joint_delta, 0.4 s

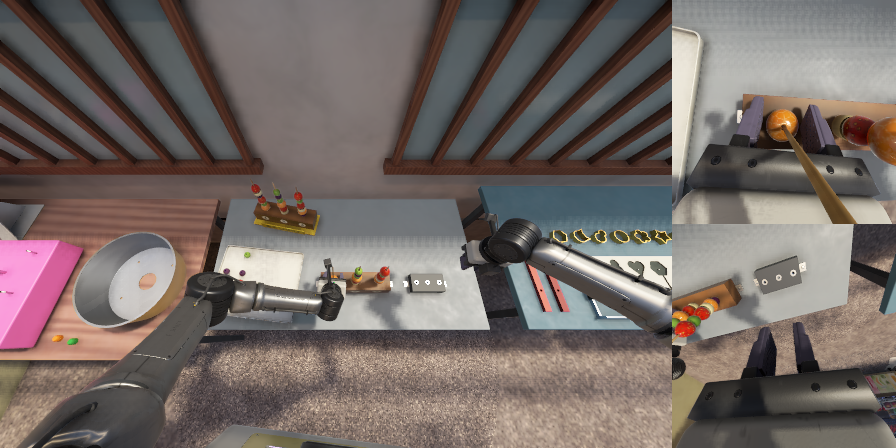R joints 69 66 -94 111 73 -71 48, 436 -355 318, 0 0 -100, 0 -100 0, 24. L joints 39 17 -103 86 -4 -69 -75, 405 35 84, 63 1 -78, 1 -100 0, 48. Torso joints 553. Base. Head 6 64. Camera 221 6 940, 43 4 -90, 10 -99 0

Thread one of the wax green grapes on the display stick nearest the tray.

R499500500500499501500500 L480520475566468445527500 B500500500 E500500
